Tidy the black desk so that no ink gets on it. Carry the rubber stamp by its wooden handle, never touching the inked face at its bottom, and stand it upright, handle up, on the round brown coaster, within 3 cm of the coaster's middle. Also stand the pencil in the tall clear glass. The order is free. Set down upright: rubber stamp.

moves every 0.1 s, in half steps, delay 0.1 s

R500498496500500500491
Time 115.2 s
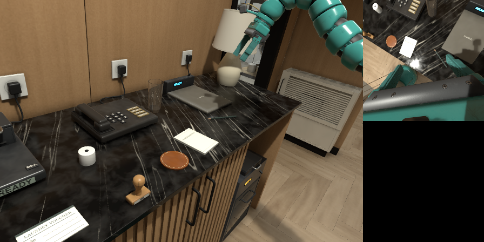C530 R560557476458590492501509600110e624520446

R502508505502498501500e508498506
R506524520502492501476e516492518
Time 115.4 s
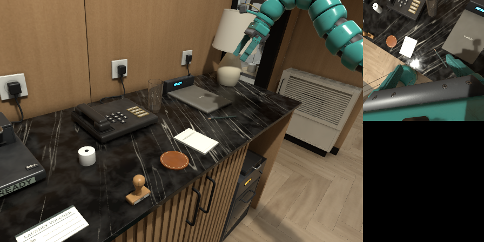C530 R560557476458590492500509600110e624520446

R513544539503488499500
R515562553504484502481
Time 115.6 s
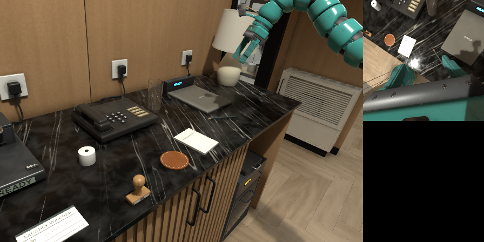C530 R561561479458590491497508600086e625519448

R519576555504480502500
R526584554505480503487
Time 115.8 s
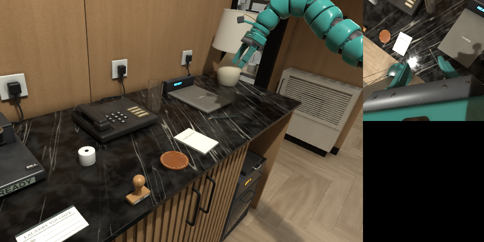C530 R563568486458590489490508599072e625521451

R530588549507480503500
R533592539505480503491e510540531
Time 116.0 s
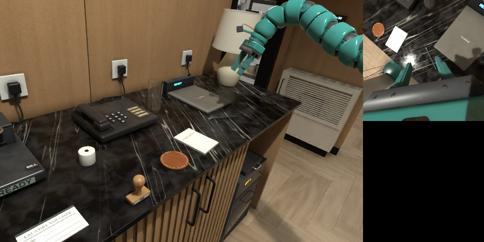C530 R566577492458590487483506598059e626524455

R534594531505482503500e512544527
R538598522505484503493e514552517
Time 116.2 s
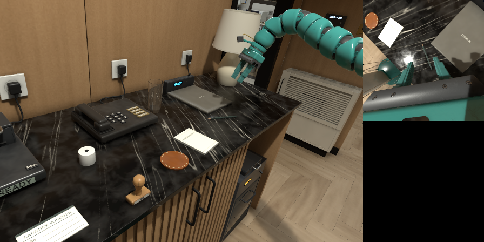C530 R569587496458590485476505597050e627528458

R537600515505484503500
R531604510505486503497
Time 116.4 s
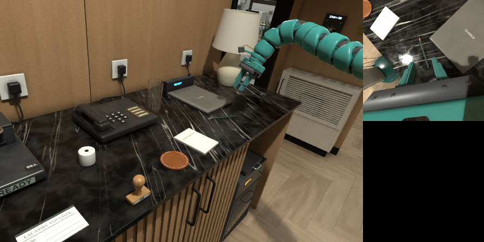C530 R573598498458589484470503595043e628534460

R521602503504488502500
R508598497504492502500
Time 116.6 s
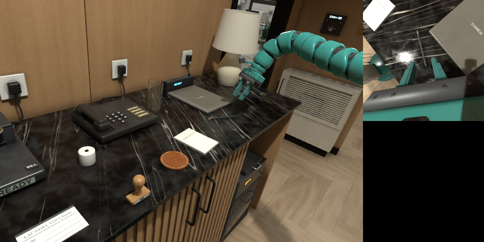C530 R576609499458589483465501594040e629540461

R498580495
R493560492503498499500
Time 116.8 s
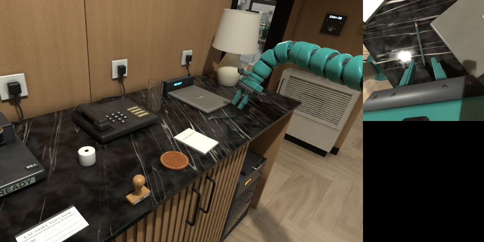C530 R577619499458589482462501593040e628547462

R493534492
hold
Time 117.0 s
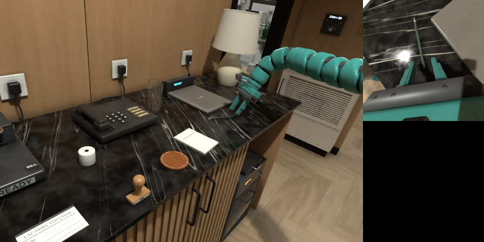C530 R575625499458589482461500592040e626552462

R502500496
hold
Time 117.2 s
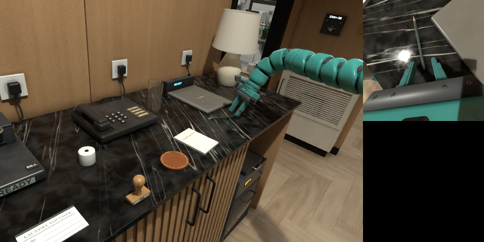C530 R575626499458589482462500592040e626552462

hold
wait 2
R501494494
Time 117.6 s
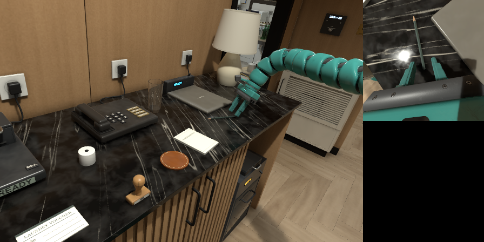C530 R575626499458589483462500592040e626552462

hold
R502496496
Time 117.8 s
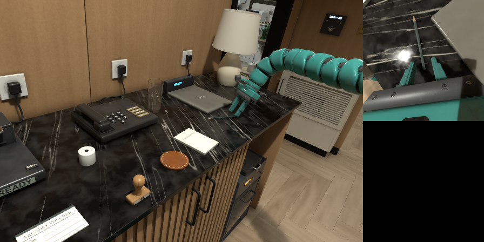C530 R575626499458589483462500592040e626552461

hold
hold
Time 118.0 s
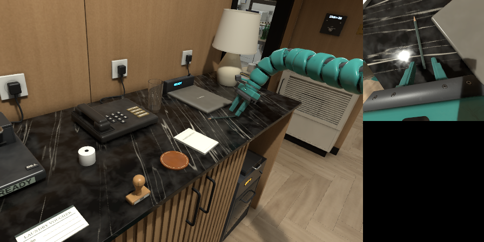C530 R576625498458589483462500592040e626552461

R500498496
R499502493
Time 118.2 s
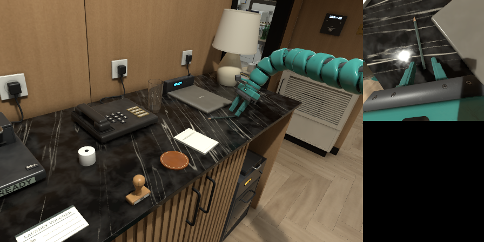C530 R576625499458589483462500592040e626552461

R499506493
R497508492
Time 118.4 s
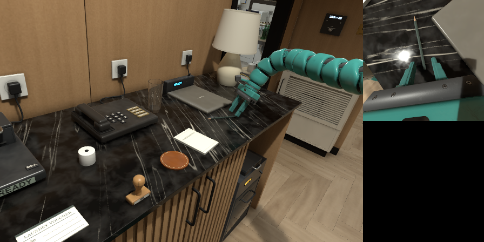C530 R575626498458589483462500592040e626552461

R497508492
R499508493500502500500
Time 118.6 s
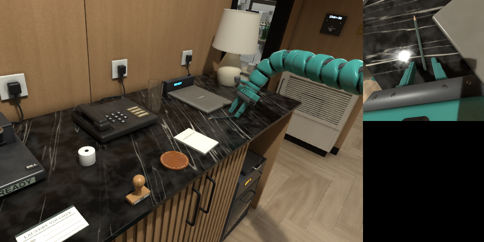C530 R575627498458589483462500592040e626553461

R500508496
R502506496
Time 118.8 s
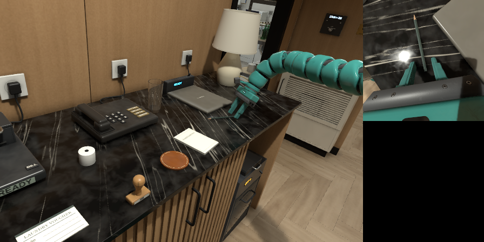C530 R575628497458589483463500593040e626554461

R500506496
R502504496
